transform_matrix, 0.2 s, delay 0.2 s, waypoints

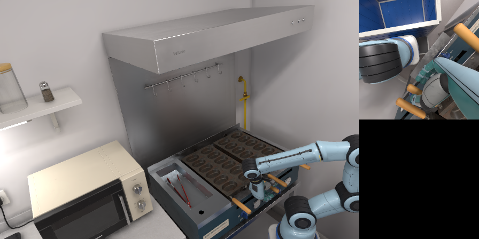R 340 121 892, 62 -63 -47, -33 33 -88, 40, tips 18 27 148, 25 84 149, 5 85 149, -15 84 145, -33 87 130. Camera -684 300 1862, 86 23 -45, 19 -97 -12
matrix: -0.709 -0.332 0.622 0.340 -0.705 0.332 -0.627 0.121 0.001 -0.883 -0.469 0.892; gripper: 0.040; thumb: 0.018 0.027 0.148; index: 0.025 0.084 0.149; middle: 0.005 0.085 0.149; ring: -0.015 0.084 0.145; little: -0.033 0.087 0.130

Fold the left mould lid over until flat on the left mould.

matrix: -0.712 -0.332 0.619 0.367 -0.703 0.347 -0.621 0.096 -0.009 -0.877 -0.480 0.872; gripper: 0.027; thumb: 0.018 0.033 0.148; index: 0.025 0.076 0.149; middle: 0.005 0.076 0.149; ring: -0.015 0.076 0.145; little: -0.033 0.079 0.130
